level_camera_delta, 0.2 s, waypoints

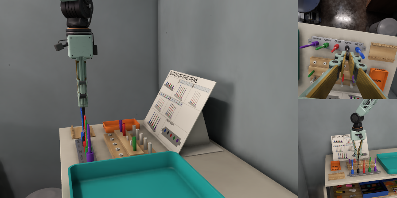R -251 231 1053, 0 100 0, -30 0 95, 10. Camera 1223, 0 21 98, 100 1 0

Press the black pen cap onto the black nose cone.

R500514500501502500490
